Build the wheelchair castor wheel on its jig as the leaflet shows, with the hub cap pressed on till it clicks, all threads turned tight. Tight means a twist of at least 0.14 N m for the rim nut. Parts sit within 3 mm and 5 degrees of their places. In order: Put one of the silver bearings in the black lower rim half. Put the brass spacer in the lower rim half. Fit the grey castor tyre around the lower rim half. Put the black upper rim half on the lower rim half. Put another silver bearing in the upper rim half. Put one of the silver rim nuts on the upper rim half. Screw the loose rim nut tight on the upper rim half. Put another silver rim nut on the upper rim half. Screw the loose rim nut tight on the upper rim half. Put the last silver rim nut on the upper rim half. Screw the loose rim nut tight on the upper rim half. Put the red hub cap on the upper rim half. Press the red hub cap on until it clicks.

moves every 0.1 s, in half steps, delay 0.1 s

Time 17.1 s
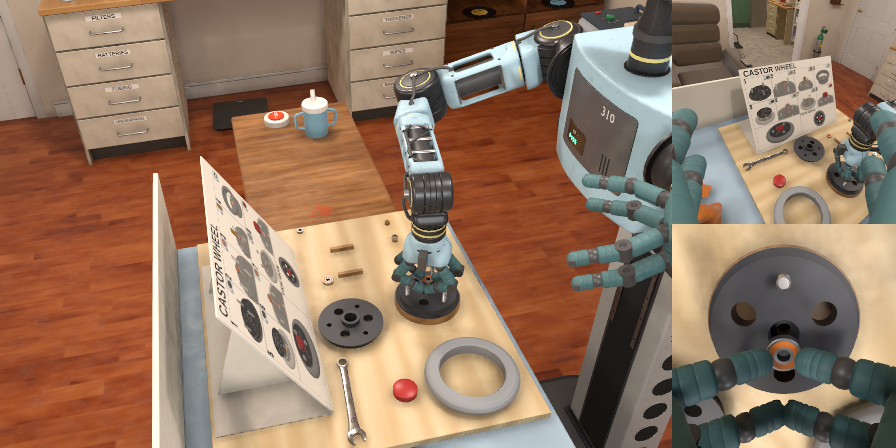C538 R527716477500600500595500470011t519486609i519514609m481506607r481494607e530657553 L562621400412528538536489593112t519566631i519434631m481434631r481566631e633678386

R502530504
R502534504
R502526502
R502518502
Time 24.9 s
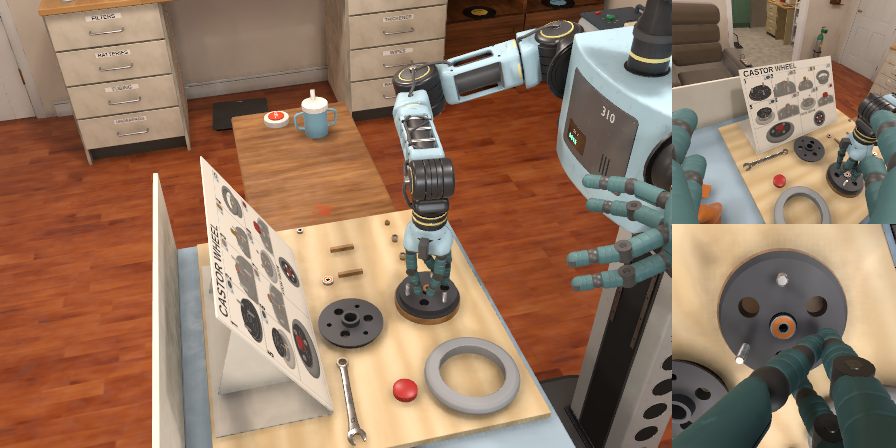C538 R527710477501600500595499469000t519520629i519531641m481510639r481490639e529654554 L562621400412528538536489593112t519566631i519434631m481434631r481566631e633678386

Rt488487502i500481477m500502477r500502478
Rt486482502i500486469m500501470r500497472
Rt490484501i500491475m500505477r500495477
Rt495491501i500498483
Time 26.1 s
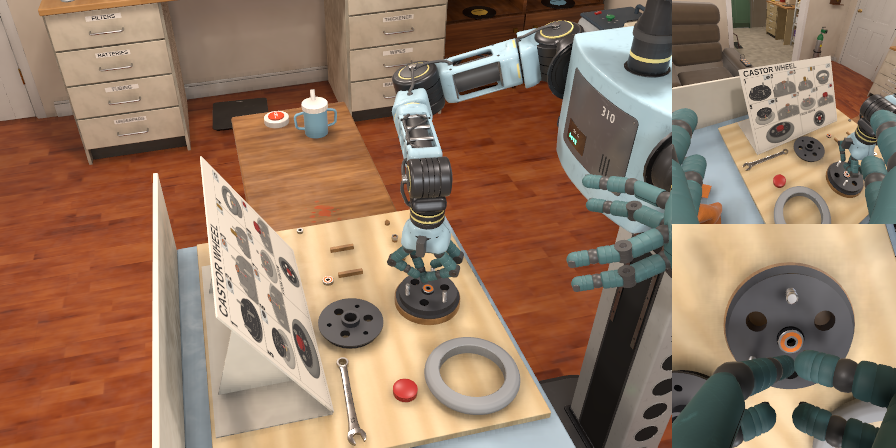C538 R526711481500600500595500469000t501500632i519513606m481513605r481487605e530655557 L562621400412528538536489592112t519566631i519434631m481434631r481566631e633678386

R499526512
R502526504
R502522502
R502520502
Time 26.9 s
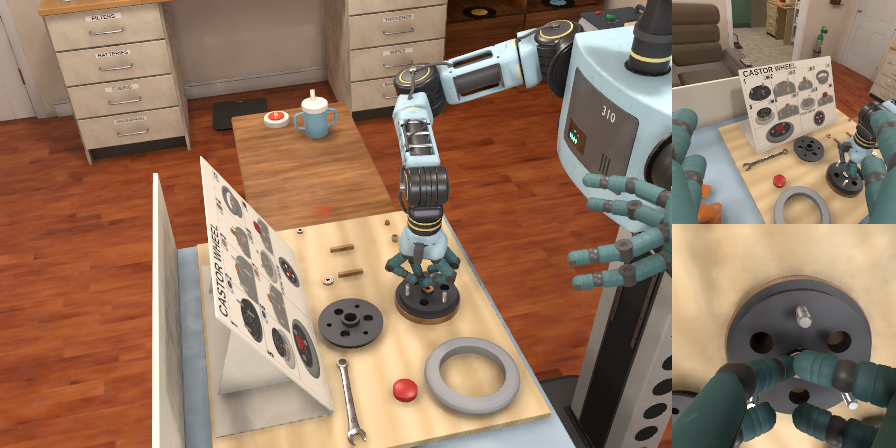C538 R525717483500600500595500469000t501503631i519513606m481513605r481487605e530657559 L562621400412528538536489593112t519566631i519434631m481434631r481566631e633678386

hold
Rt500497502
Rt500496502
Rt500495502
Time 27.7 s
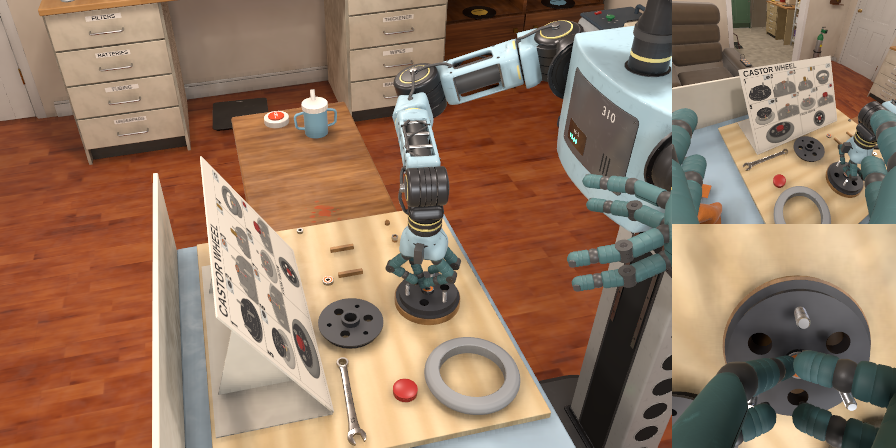C538 R526717483501600501595500469000t501501632i519513606m481513605r481487605e530657559 L562621400412528538536489593112t519566631i519434631m481434631r481566631e633678386

R502434502t500499500
R502444504t500502499
Rt500503499
R502486502
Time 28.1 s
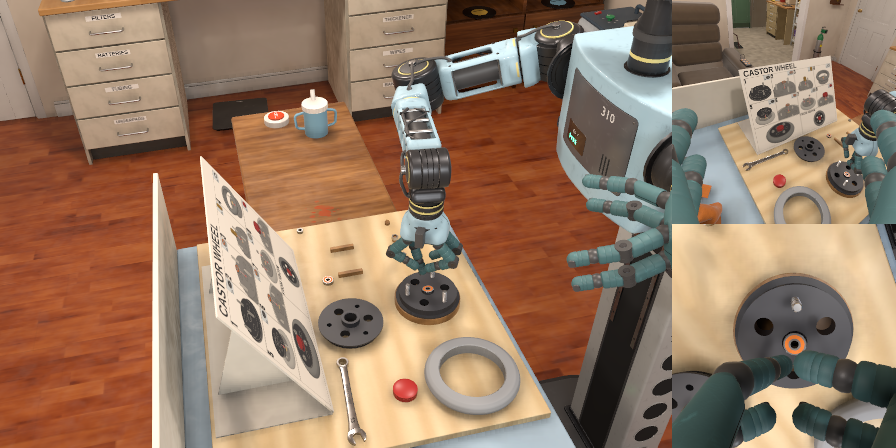C538 R526707483500600500595500469000t501499633i519513606m481513605r481487605e529654559 L562621400412528538536489593112t519566631i519434631m481434631r481566631e633678386

hold
hold
hold
R508510495
R515520487
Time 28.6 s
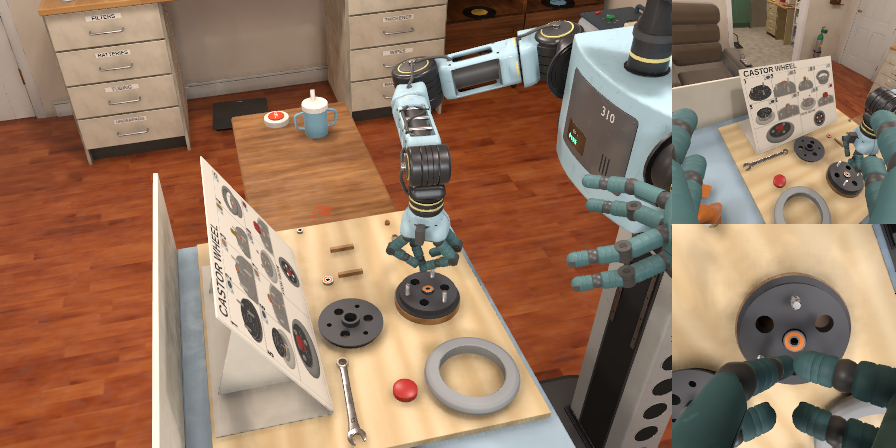C538 R526706483500600501595500469000t501500632i519513606m481513605r481487605e529653559 L562621400412528538536489593112t519566631i519434631m481434631r481566631e633678386

R515536487
R510544495
R504542500
R502536502
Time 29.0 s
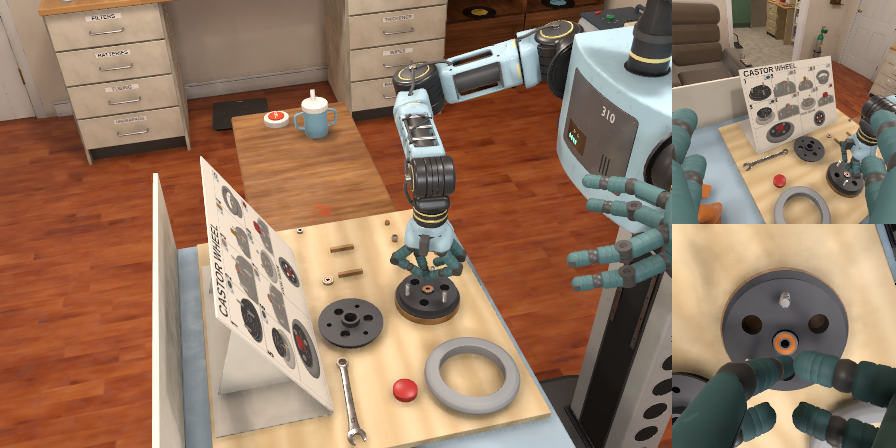C538 R528712480501600501595500469000t501500632i519513606m481513605r481487605e530657557 L562621400412528538536489593112t519566631i519434631m481434631r481566631e633678386

R502528502
R502522502
R502516502
hold
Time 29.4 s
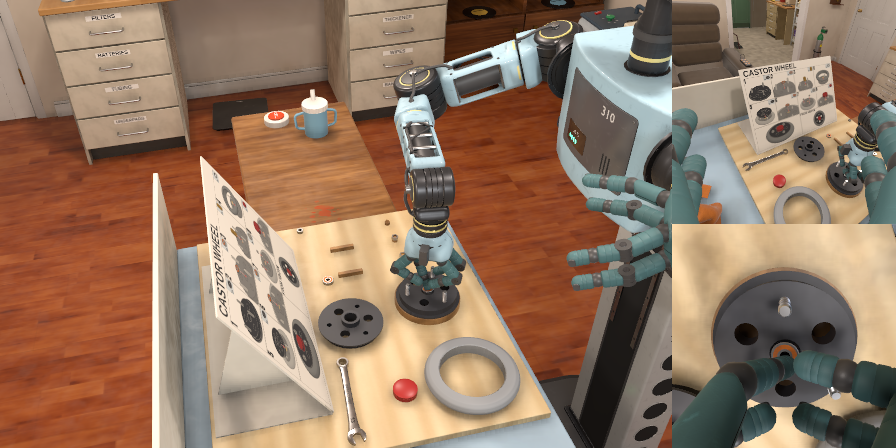C538 R528716481500600500595500469000t501502632i519513606m481513605r481487605e530658557 L562620400412528538536489593112t519566631i519434631m481434631r481566631e633678386

Rt500498501
hold
Rt500497501
Rt500496502
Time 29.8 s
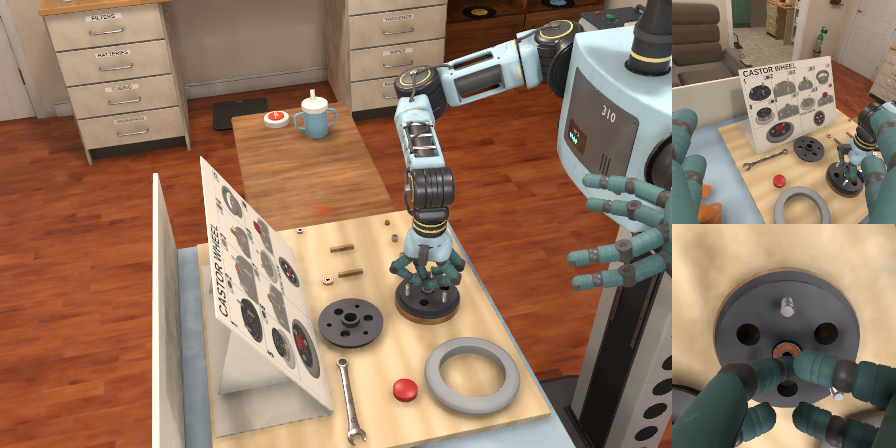C538 R527716481500600500595500469000t501502631i519513606m481513605r481487605e530658557 L562621400412528538536489593112t519566631i519434631m481434631r481566631e633678386

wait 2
R506490500t500495502
R504466500
R502446502t500496502
R502438504t500501500e492468501
R504456504t500502499
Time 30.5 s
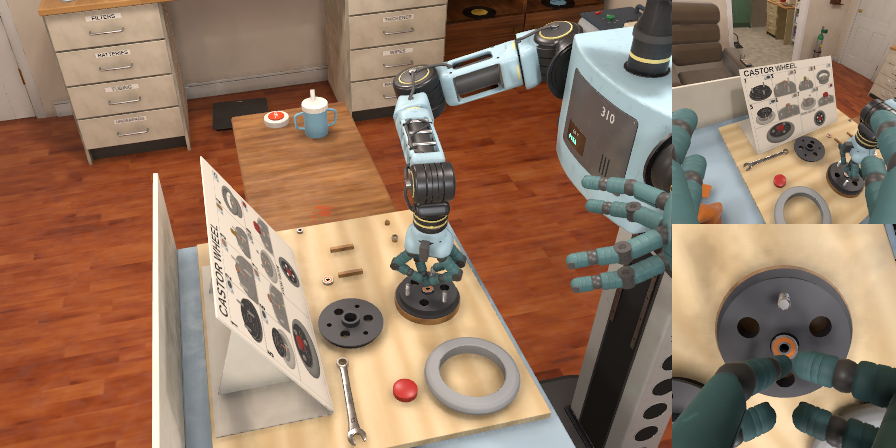C538 R528712480500600500595500469000t501498633i519513606m481513605r481487605e530656557 L562621399412528538536489593112t519566631i519434631m481434631r481566631e633678386

Rt500503499
hold
hold
hold
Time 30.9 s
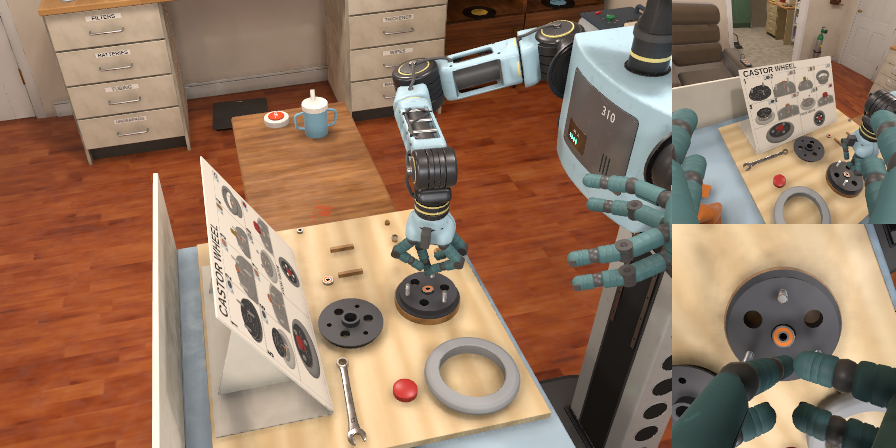C538 R528706480500600500595500469000t501500633i519513606m481513605r481487605e529653557 L562621400412528538536489593112t519566631i519434631m481434631r481566631e633678386

hold
R504518500
R504536498
R504546498
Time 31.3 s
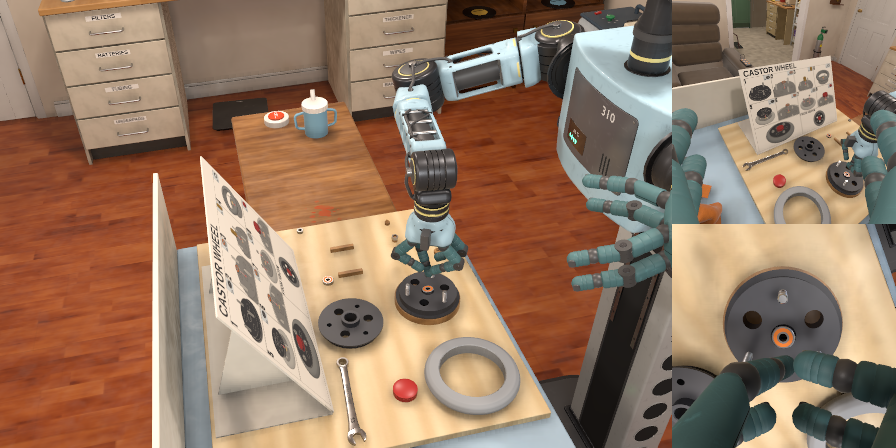C538 R528708480501600501595500469000t501501633i519513606m481513605r481487605e529653557 L562621400412528538536489593112t519566631i519434631m481434631r481566631e633678386

R502540498
R504532500
R502524502
R502516504
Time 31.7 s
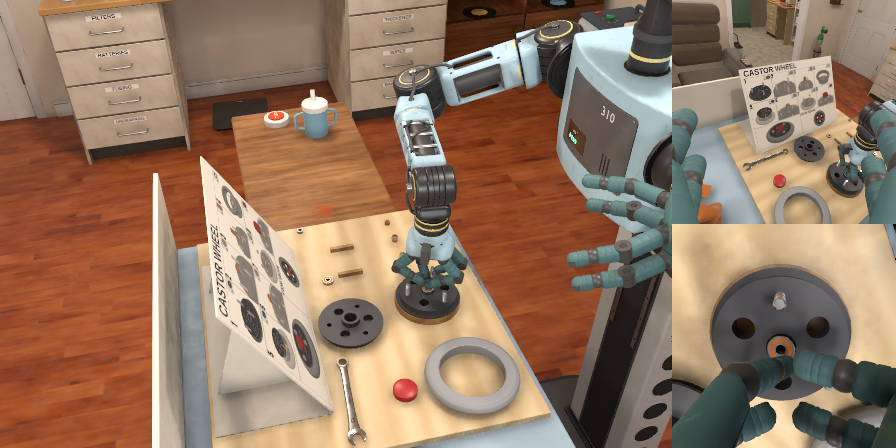C538 R528715480501600501595500469000t501501633i519513606m481513605r481487605e530657556 L562621400412528538536489593112t519566631i519434631m481434631r481566631e633678386

R500512506t500499500
R502516506
R502518506
hold
Rt500496501
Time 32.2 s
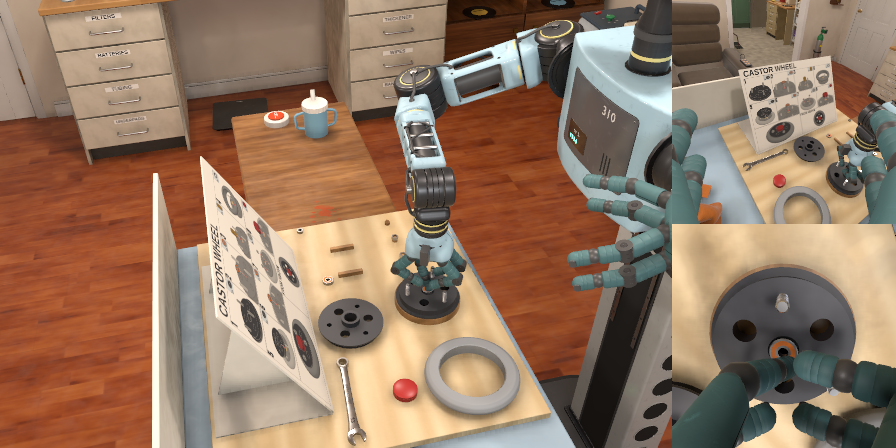C538 R528716480500600500595500469000t501503631i519513606m481513605r481487605e530657556 L562621400412528538536489593112t519566631i519434631m481434631r481566631e633678386

hold
Rt500495502
hold
Rt500494503
R504506506t500494502
R504484506t500493503
R504466504
R502450502t500498501
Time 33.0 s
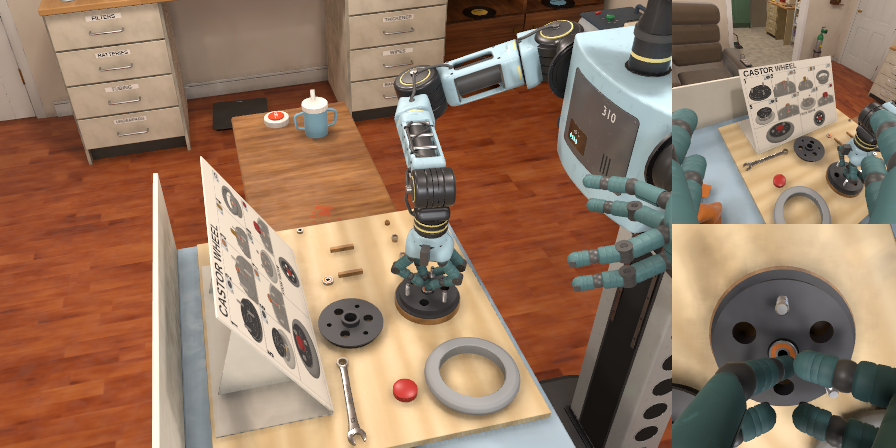C538 R528715480500600501595500469000t501498633i519513606m481513605r481487605e530657557 L562621400412528538536489593112t519566631i519434631m481434631r481566631e633678386

R502456502t500503499
R502472502
R502488502
hold
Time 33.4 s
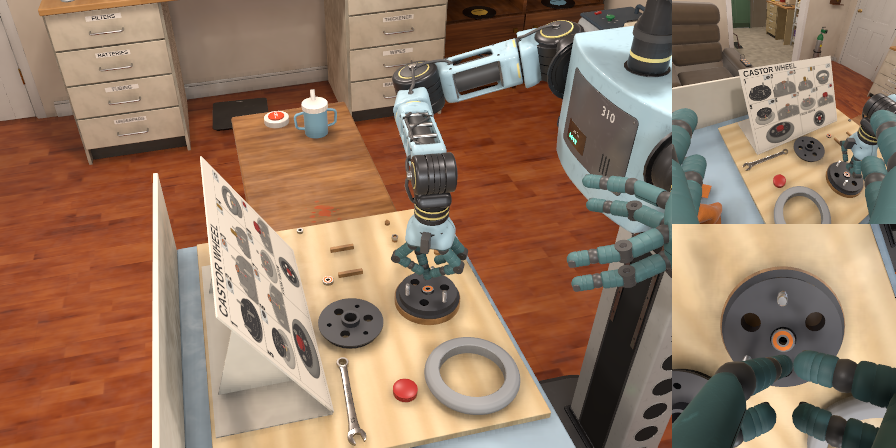C538 R528709480500600500595500469000t501499633i519513606m481513605r481487605e529654557 L562621400412528538536489593112t519566631i519434631m481434631r481566631e633678386

hold
hold
Rm500500501r500500501
Rt502491503i500505508m500505508r500495508
Rt506471506i500521522m500521522r500479522
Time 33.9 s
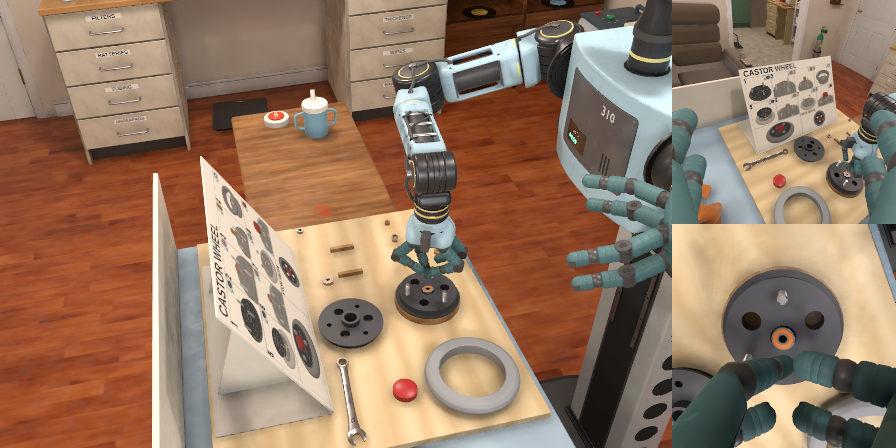C538 R528708480501600501595500469000t501499633i519513606m481513606r481487606e529654557 L562621400412528538536489593112t519566631i519434631m481434631r481566631e633678386

Rt513449502i500540525m500541525r500459525
Rt514448496i500546516m500546516r500454516
Rt510463493
Ri500518499m500518499r500482499
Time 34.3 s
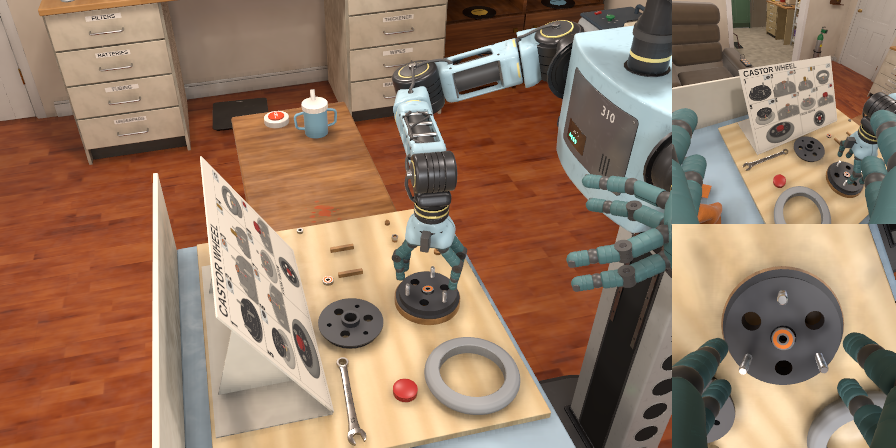C538 R528708480501600501595500469092t515446635i519554632m481554632r481446632e529654557 L562621400412528538536489593112t519566631i519434631m481434631r481566631e633678386

Rt502493497i500507499
Ri500503500m500503500r500497500
Rt501505499i500493500m500494500r500507500
R502500502t501512500i500487500m500487500r500513500
R502502500498500500500t500512500i500488500
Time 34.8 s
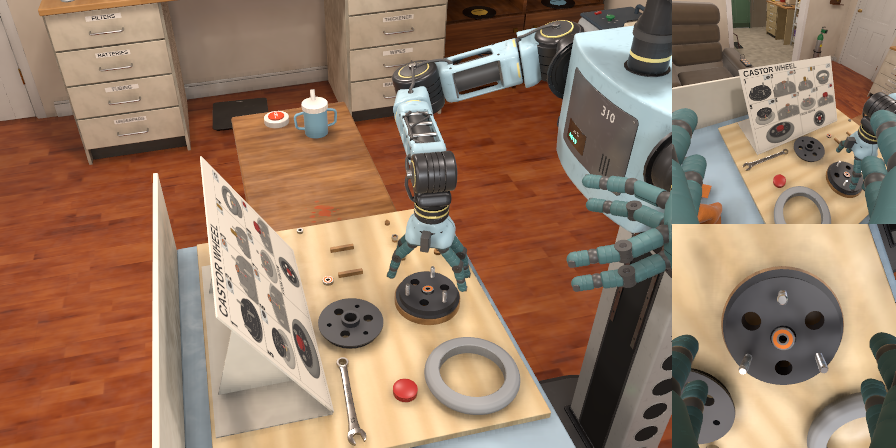C538 R528708480501600501595500469108t518438631i519562631m481562631r481439631e529654557 L562621400412528538536489593112t519566631i519434631m481434631r481566631e633678386

R500502500496500500500t500511500i500489500m500489500r500511500
R500504500t500511499i500488498m500489499r500512498
R500504500494498498500t500511494i500488494m500488494r500512493
R500504500494498498500t500513487i500487487m500488488r500513487
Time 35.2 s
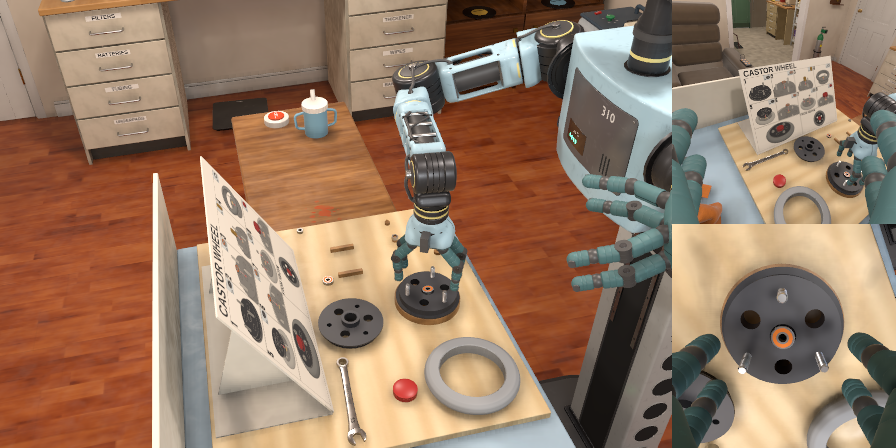C538 R528709480501600499595499469081t518451631i519549631m481549631r481451631e529655557 L562621400412528538536489593112t519566631i519434631m481434631r481566631e633678386

R500504500494498498500t500516483i500484483m500483483r500516483
R500504498494500498500t500513486i500487485m500486485r500513486
R500506498494500498500t500510491i500490490m500489489r500510490
R500506496492500497500t500507495i500492494m500492493r500508494
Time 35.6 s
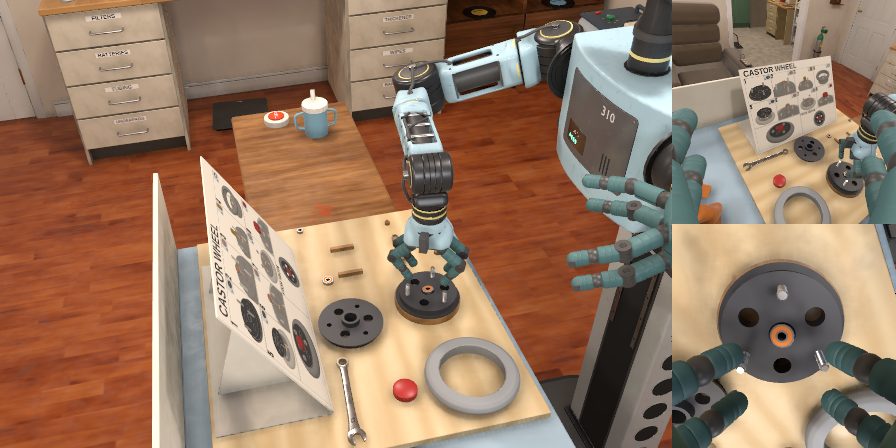C538 R528710479502600495595496470041t519472613i519529614m481529614r481471614e530656558 L562621400412528538536489593112t519566631i519434631m481434631r481566631e633678386

R498506498492500497500t500502499i500496498m500496498r500504498
R498506498492498497500t500508495i500487493m500487493r500513493
R500506498494498498500t500502499i500498499m500498499r500502499
R500506498494500498500
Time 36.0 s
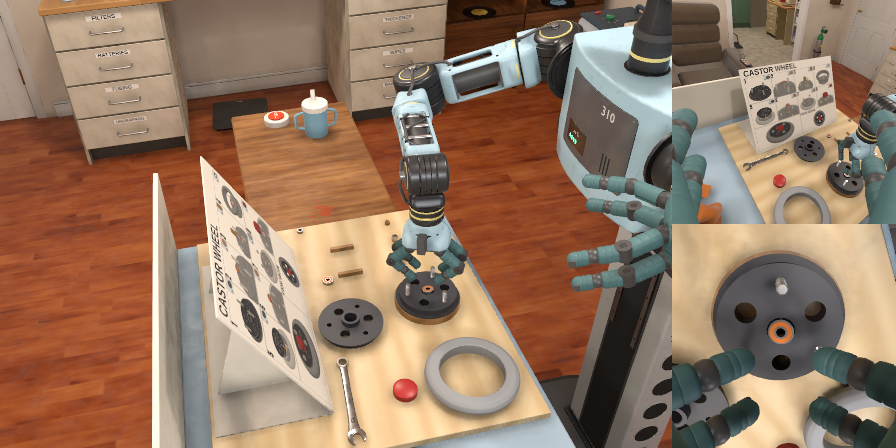C538 R527711478504600492595494470028t519478609i519522609m481522609r481478609e530657559 L562621400412528538536489593112t519566631i519434631m481434631r481566631e633678386

R500504498494500498500
R500504498494500498500
hold
R500502500496500498500
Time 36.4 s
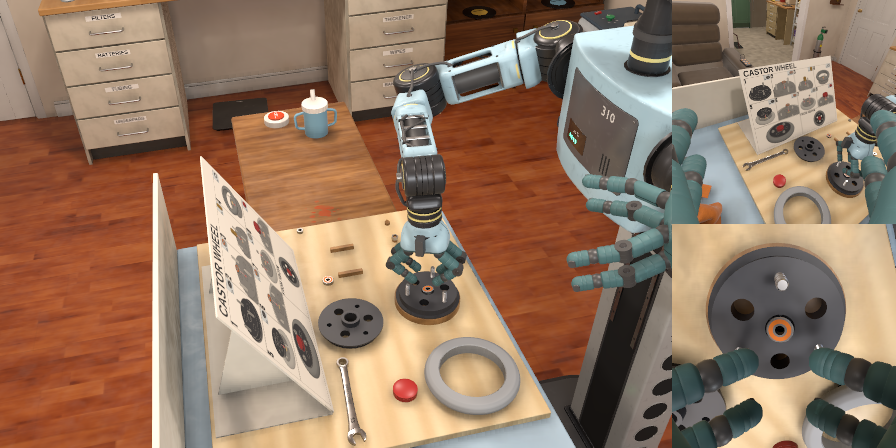C538 R527712478506599489595491471027t519478609i519522609m481522609r481478609e531658560 L562621400412528538536489593112t519566631i519434631m481434631r481566631e633678386

R500502500496500498500
R500504500496500498500
hold
R500504500496498500500
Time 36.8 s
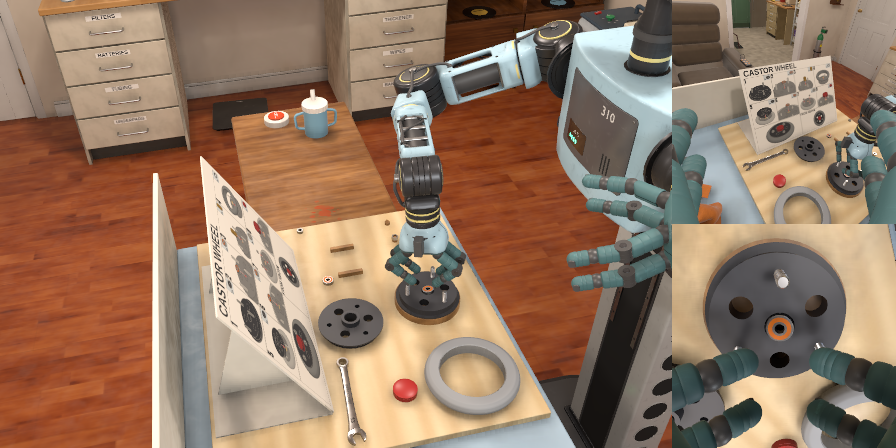C538 R527712477507599486595489471027t519478609i519522609m481522609r481478609e531659561 L562621400412528538536489593112t519566631i519434631m481434631r481566631e633678386

R500510500
R502518502
R502524502500500500500
R502526502
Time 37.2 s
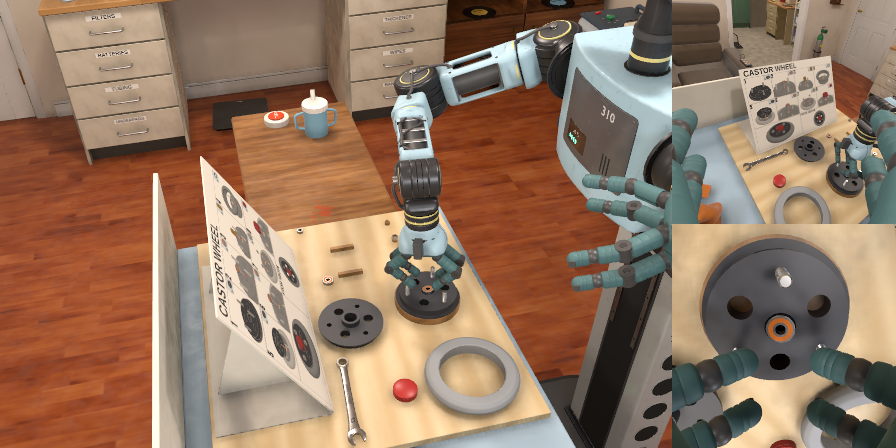C538 R527715477507599485595489472027t519478609i519522609m481522609r481478609e531660561 L562621400412528538536489593112t519566631i519434631m481434631r481566631e633678386

R502524502
R502520502
R502518502
R502514502
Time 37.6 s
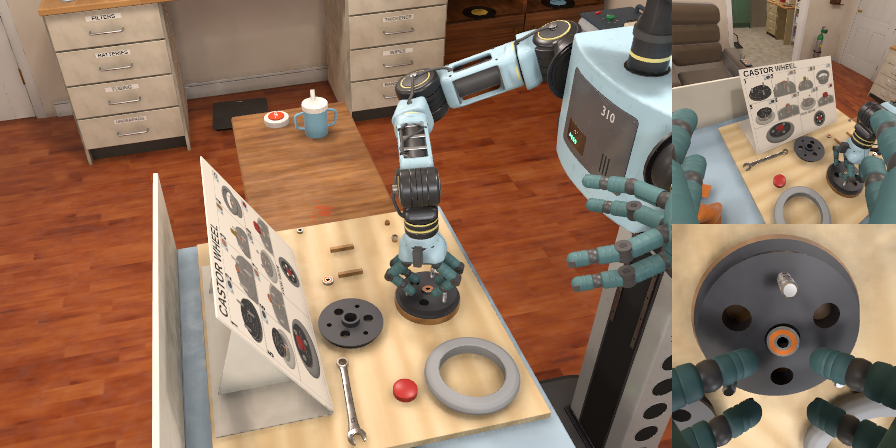C538 R527718477507599485595489472027t519478609i519522609m481522609r481478609e532661561 L562621400412528538536489593112t519566631i519434631m481434631r481566631e633678386

R502514502
R502512502
hold
hold
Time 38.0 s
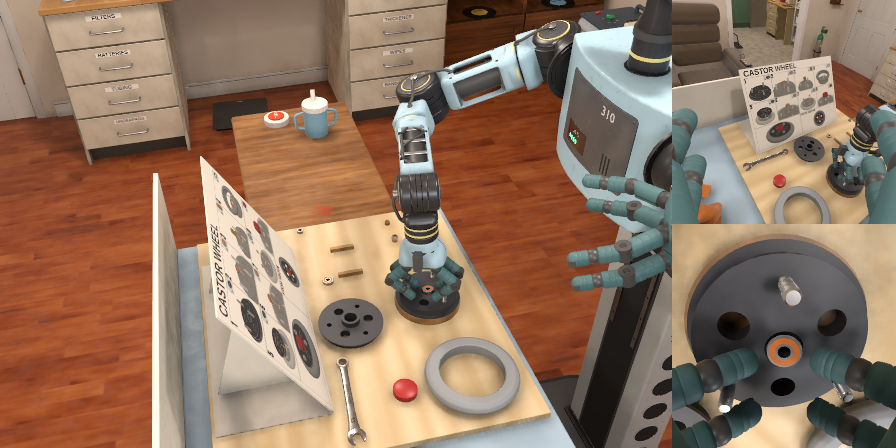C538 R527721477507599485595489472027t519478609i519522609m481522609r481478609e532662561 L562621400412528538536489593112t519566631i519434631m481434631r481566631e633678386

hold
R502502502t500505500i500495500m500495500r500505500
hold
Rt500505500i500495500m500495500r500505500
Rt500505500i500495500m500495500r500505500
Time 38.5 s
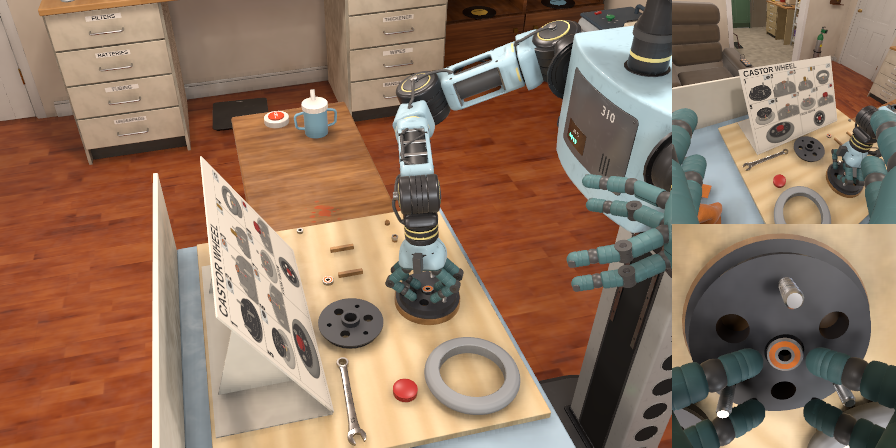C538 R527722477507599485595489472019t519483609i519518609m481518609r481482609e532663561 L562621400412528538536489593112t519566631i519434631m481434631r481566631e633678386

Rt500504501i500495500m500495500r500505500
Rt500504501i500495500m500495500r500505500
Rt500499500i500501500m500495500r500505500
Rt500499500m500495500r500505500
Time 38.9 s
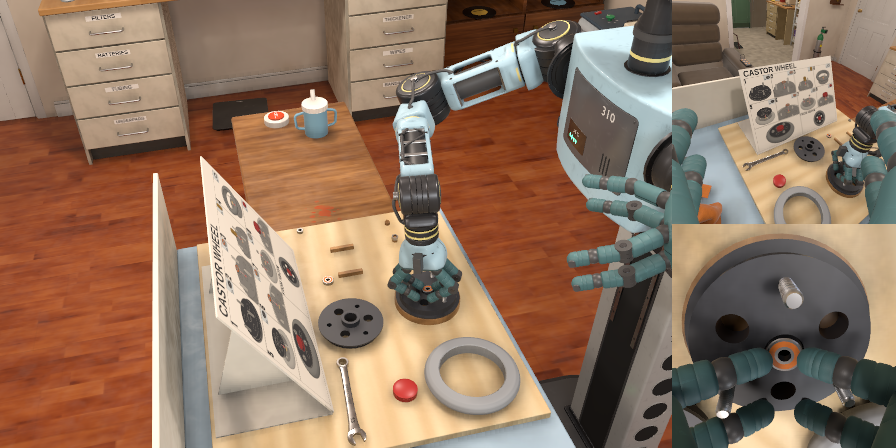C538 R527722477507599485595489472012t519487609i519514609m481513609r481487609e532663561 L562621400412528538536489593112t519566631i519434631m481434631r481566631e633678386

Ri500502500m500495500r500505500
Rm500495500r500505500
Rm500495500r500505500
Rt500502499i500497499m500499499r500501499
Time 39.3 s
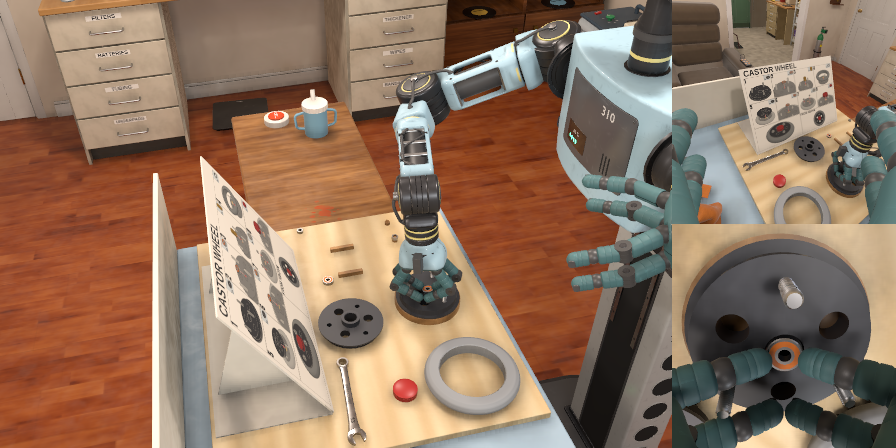C538 R527722477507599485595489472014t519486609i519516609m481508609r481492609e532663561 L562621400412528538536489593112t519566631i519434631m481434631r481566631e633678386

Rt500503498i500495498m500498497r500502497
R500496504502500500500
R500496504506500502500t500503499i500496498m500497497r500503497
R500496504508500505500t500504498i500495497m500496497r500504497
R502496502512500507500i500494497
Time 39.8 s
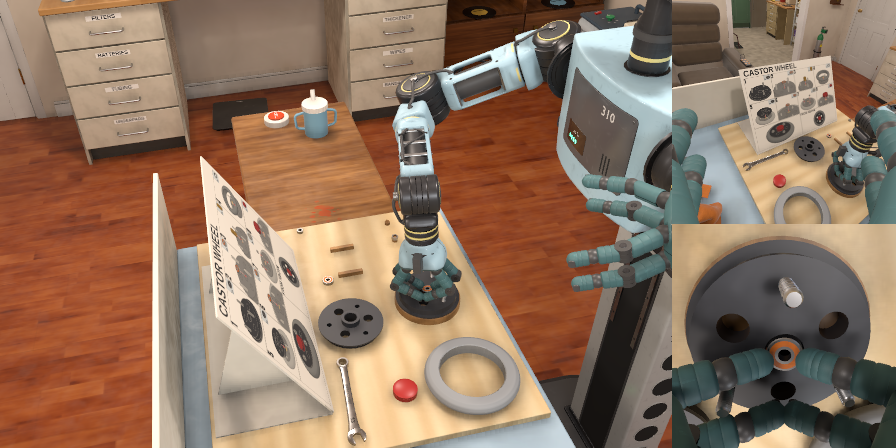C538 R527722477506599488595490472011t519487609i519514609m481506608r481494608e532662560 L562621400412528538536489593112t519566631i519434631m481434631r481566631e633678386

R502496502513500509500i500493496m500495497r500505497
R502496502513500509500t500505497
Ri500493495m500494496r500506496
Rt500503499i500496498m500493496r500507496
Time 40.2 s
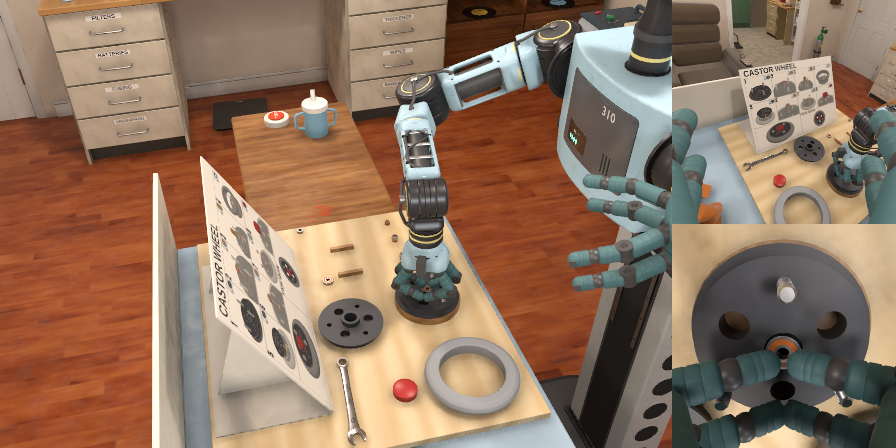C538 R527721477502600495596496471001t519491606i519509606m481506608r481494608e532661557 L562621400412528538536489593112t519566631i519434631m481434631r481566631e633678386

Rt500502503i500499504m500498502r500502502
Rt500502503i500499504
Rt500503502i500498503
R502500502t500501500i500500501m500497498r500503498
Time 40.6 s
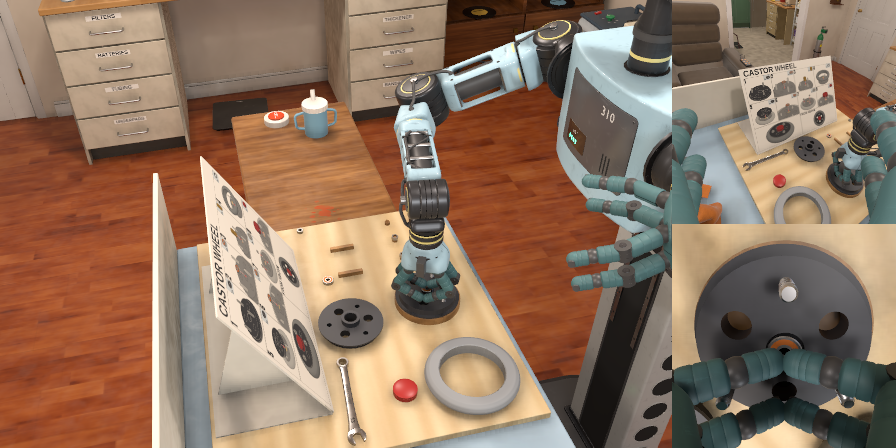C538 R527721477502600496596497471000t519494609i519507609m481506611r481494611e531661556 L562621400412528538536489593112t519566631i519434631m481434631r481566631e633678386

Rt500501499i500498499m500495497r500505497
Rt500502498
R502496502498500502500
R500492500490502505500m500496497r500504497
R498488498479504509500
R498486498467506512500t500501499m500497497r500503497
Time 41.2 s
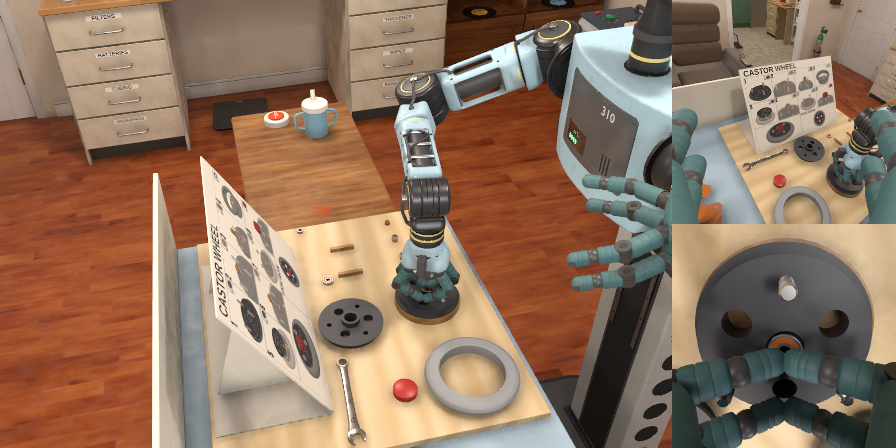C538 R526721477500600492596498471000t519494609i519507608m481506610r481494610e531661557 L562621400412528538536489593112t519566631i519434631m481434631r481566631e633678386

R498488498461506515500
R498492498463506515500
R498498498471504512500
R500506500
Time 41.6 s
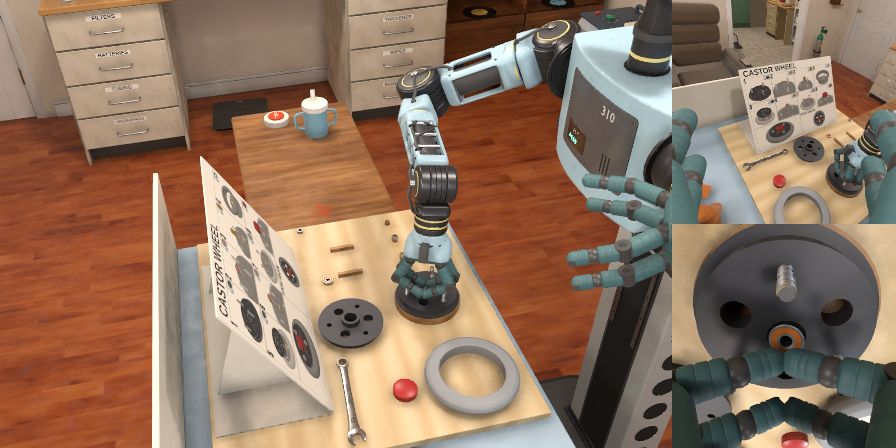C538 R525719476491596472595500468000t519494609i519507608m481506610r481494610e533663566 L562621400412528538536489592112t519566631i519434631m481434631r481566631e633678386

R500512500m500498497r500502497
R502512498
Rm500497497r500503497
R504506496t500503498i500496498m500494496r500506496
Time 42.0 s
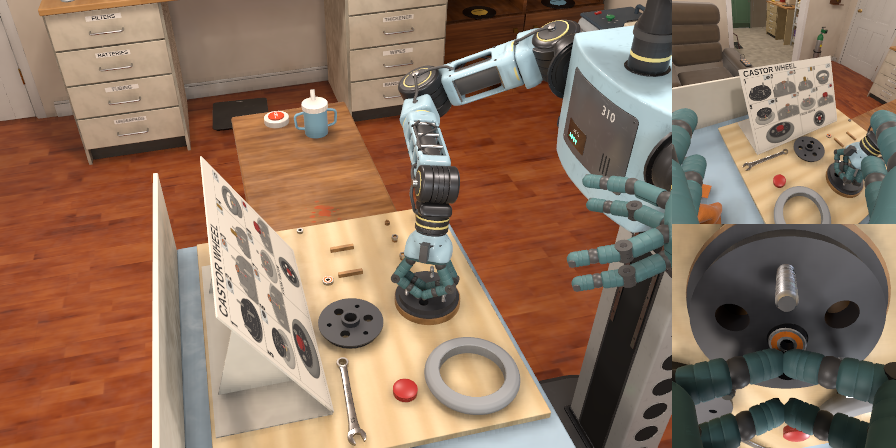C538 R525720475489594468594500467000t519494608i519506607m481506609r481494609e534664569 L562621400412528538536489593112t519566631i519434631m481434631r481566631e633678386

R504506496t500505497i500494496m500491494r500509494
R504506494
R504504494i500494497
hold
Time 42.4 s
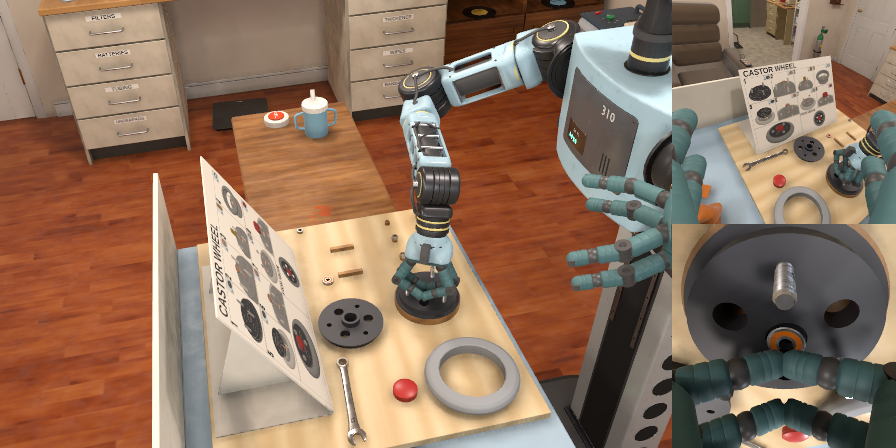C538 R525720475489594468595500467000t519495607i519505606m481505608r481495609e534664568 L562621400412528538536489593112t519566631i519434631m481434631r481566631e633678386

hold
Rt500504499i500495498m500491495r500509495
Rt500502500i500498500m500494497r500506497
Rm500494497r500506497
hold
R502508500
R502510500
R504512498
R504516498
R504516496
R504516494
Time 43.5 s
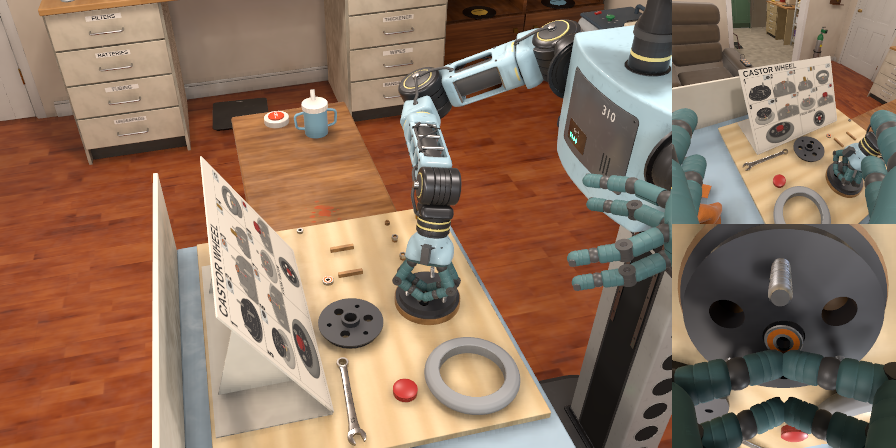C538 R526720474489594468595500467000t518494607i519505606m481506610r481494610e534664568 L562621400412528538536489593112t519566631i519434631m481434631r481566631e633678386

hold
hold
hold
R504512498
R502510502
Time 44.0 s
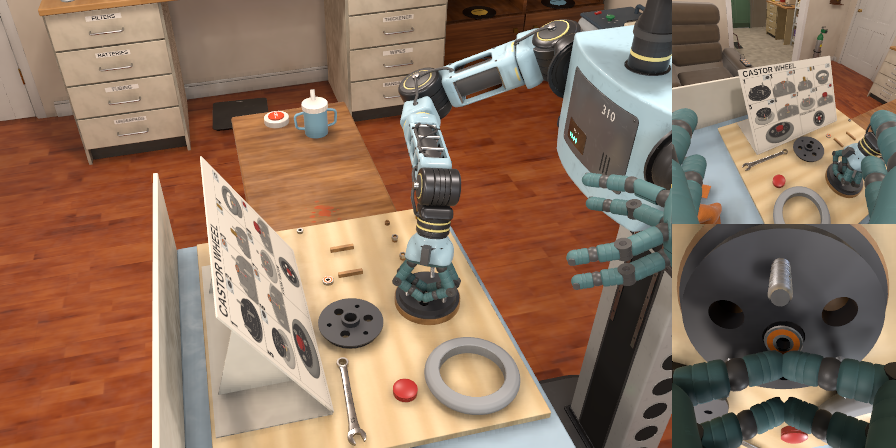C538 R526720474489594469595500467000t518494606i519505605m481506610r481494610e534664567 L562620400412528538536489593112t519566631i519434631m481434631r481566631e633678386

R500510506
R499508508
R497508510
R497510512
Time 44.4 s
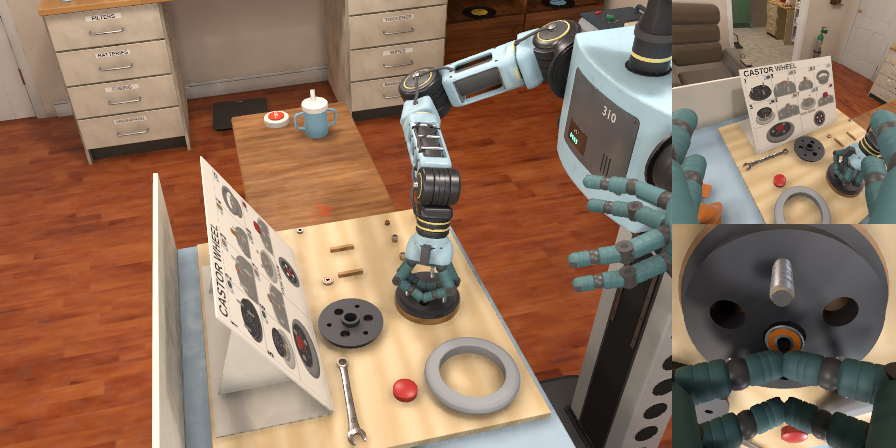C538 R526720474489594468595500468000t518495607i519506606m481506610r481494610e534664568 L562621399412527538536489593112t519566631i519434631m481434631r481566631e633678386

R497510514m500494496r500506496
R497510514i500497500
R497508510t500502500i500496499m500493495r500507495
Rm500492495
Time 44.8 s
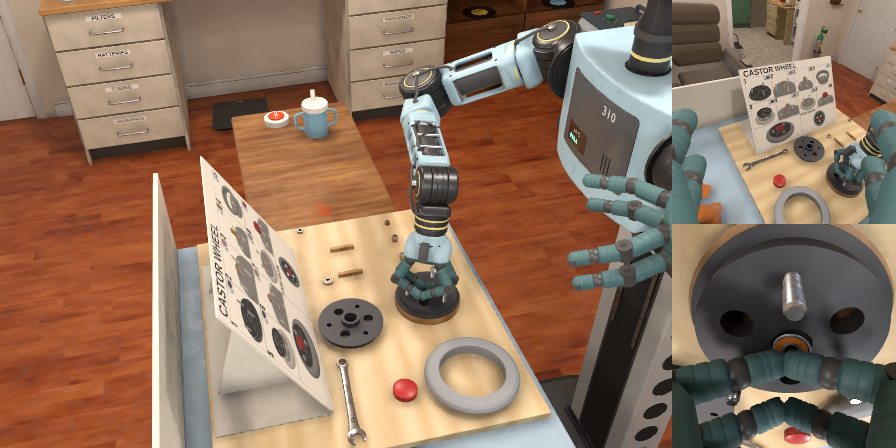C538 R525721476489594468595500467000t518495607i519506607m481506610r481494610e534664570 L562621400412528538536489593112t519566631i519434631m481434631r481566631e633678386

Rt500503499i500495498m500492494r500508494
Ri500494497m500491493r500509493
Rt500504499
hold
R502494504
R504474504500500500500i500493497
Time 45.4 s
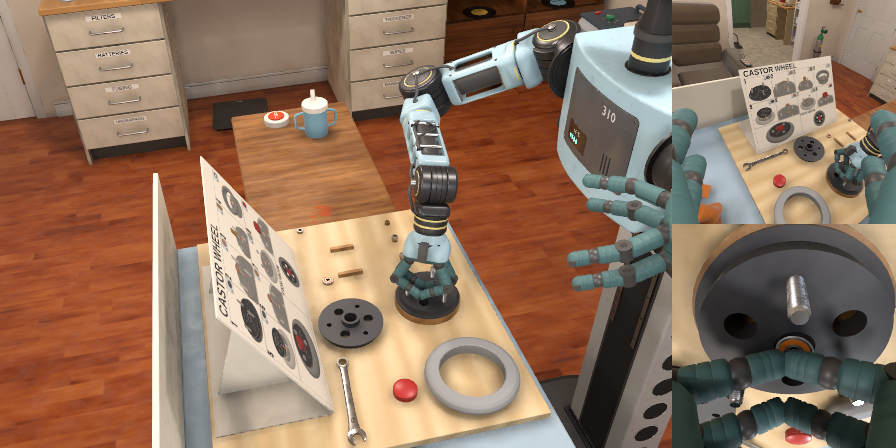C538 R525721476489594468594500467000t518495607i519506607m481505610r481495610e534664570 L562621400412528538536489593112t519566631i519434631m481434631r481566631e633678386

R506458506510500497500r500510493
R511454509525498492500t500504497m500491493r500509493
R515458509535498488500
R517464509541498487500r500509493
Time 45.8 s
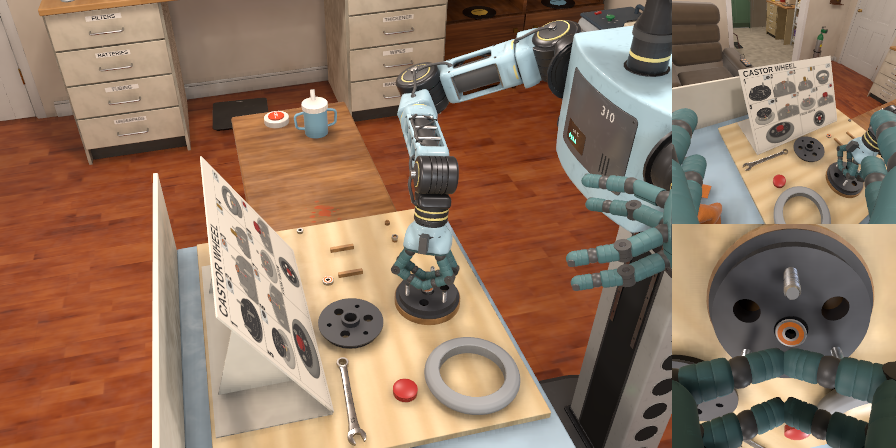C538 R526715478492597476595500468000t519495608i519506608m481505610r481495610e533661568 L562621400412528538536489593112t519566631i519434631m481434631r481566631e633678386

R515470511539498487500
R513476509531498490500
R509484509521498493500
Rt500501499i500498499m500495497r500505497
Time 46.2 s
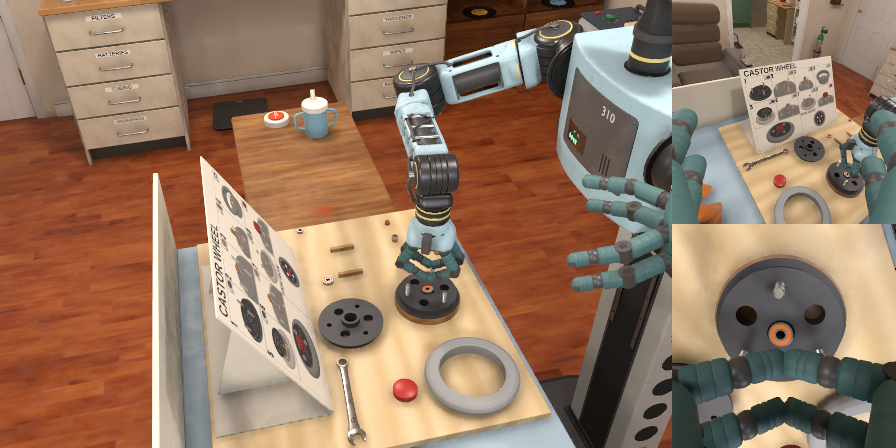C538 R528710479499600496595500469000t519495608i519506608m481505610r481495610e530657558 L562621400412528538536489593112t519566631i519434631m481434631r481566631e633678386

R504496504t500500499i500500499m500497498r500503498
R502498502502500500500t500500499i500500499m500498497r500502497
Rt500500499
R502500502
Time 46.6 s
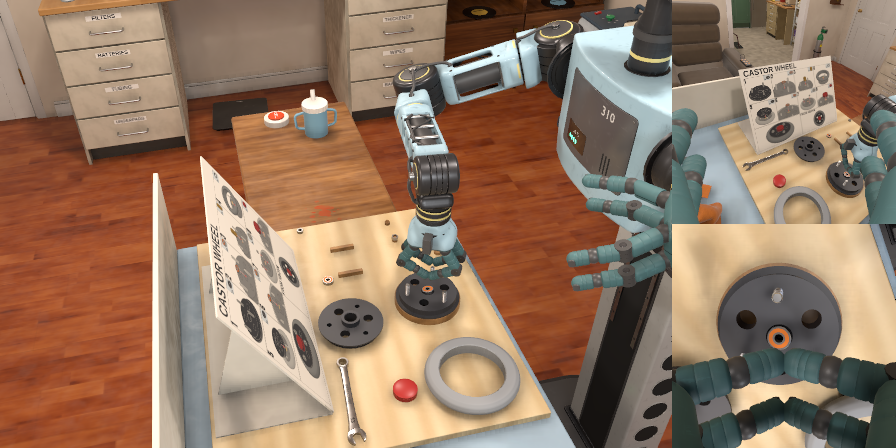C538 R529709480500600500595500469000t519494608i519507608m481506610r481494610e530656556 L562621400412528538536489593112t519566631i519434631m481434631r481566631e633678386

hold
Rm500498498r500502498
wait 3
Rt500502501i500497500m500499500r500501500
Rt500512508i500502514m500499512r500501512
Rt500524512i500500525m500501524r500499524
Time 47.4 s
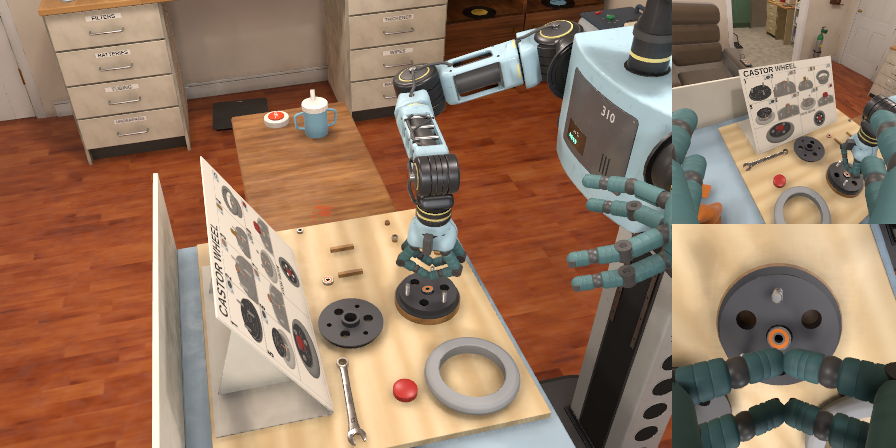C538 R529709480500600500595500469000t519494610i519507609m481507610r481493610e530656556 L562621400412528538536489593112t519566631i519434631m481434631r481566631e633678386

Rt500534508i500504527m500507527r500493527
Rt500534497i500500517m500505518r500495518
Rm500502508r500498508
Rt500518489i500488500
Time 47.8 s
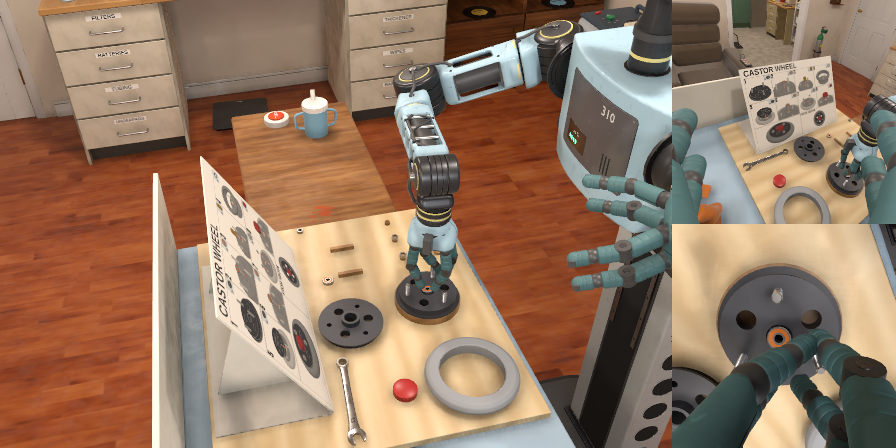C538 R529709480500600500595500469000t519517629i519527640m481513638r481487638e530656556 L562621400412528538536489593112t519566631i519434631m481434631r481566631e633678386

Rt499513490i500491500m500498500r500502500
Rt496502496i500483495m500498495r500507494
Rt489491501i500484484m500500483r500501484
Rt485482502i500486471m500502475r500497472
